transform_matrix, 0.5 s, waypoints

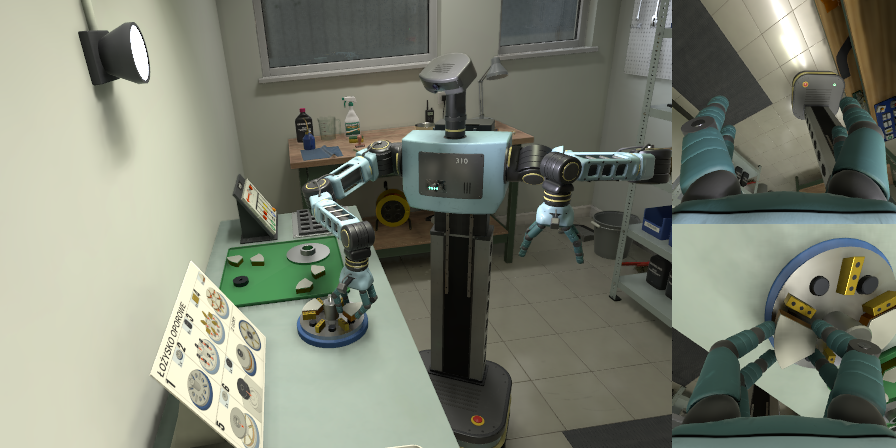R 534 -158 74, -1 -10 -100, -7 -99 10, 35, tips 18 -15 131, 19 36 132, -19 35 132, -19 -15 130. L 331 301 207, 0 0 -100, 0 -100 0, 112, tips 19 66 131, 19 -66 131, -19 -66 131, -19 66 131. Base. Camera 1500 289 783, -82 -41 -40, -41 91 -8
right matrix: 0.998 -0.068 -0.013 0.534 -0.069 -0.993 -0.096 -0.158 -0.007 0.097 -0.995 0.074; gripper: 0.035; thumb: 0.018 -0.015 0.131; index: 0.019 0.036 0.132; middle: -0.019 0.035 0.132; ring: -0.019 -0.015 0.130
left matrix: 1.000 0.000 -0.002 0.331 0.000 -1.000 0.000 0.301 -0.002 0.000 -1.000 0.207; gripper: 0.112; thumb: 0.019 0.066 0.131; index: 0.019 -0.066 0.131; middle: -0.019 -0.066 0.131; ring: -0.019 0.066 0.131
base: 0.000 0.000 0.000

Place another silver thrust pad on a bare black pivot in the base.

right matrix: 0.998 -0.068 -0.013 0.535 -0.069 -0.993 -0.098 -0.160 -0.007 0.098 -0.995 0.070; gripper: 0.020; thumb: 0.018 -0.005 0.127; index: 0.019 0.023 0.130; middle: -0.019 0.023 0.130; ring: -0.019 -0.004 0.125
left matrix: 1.000 0.000 -0.002 0.330 0.000 -1.000 0.000 0.301 -0.002 0.000 -1.000 0.207
